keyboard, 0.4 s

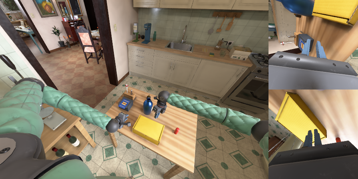R 185 721 459, -16 97 -18, 81 23 53, 8. L -66 736 464, 37 62 70, -28 79 -55, 21. Base. Camera 1623, 0 67 74, 100 0 0

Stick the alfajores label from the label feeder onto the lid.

R> a28 r10 s7 i9 q20 l4 L> a57 f29 w65 i19 l10
